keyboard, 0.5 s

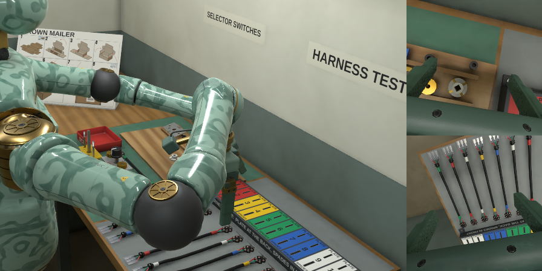R 46 530 853, 0 100 0, -48 0 87, 110. L 131 707 1381, 45 85 27, 52 0 -86, 104. Base. Camera 764, 3 41 91, 100 -6 0

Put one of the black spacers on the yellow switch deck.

L> d10 f18 w5 x42
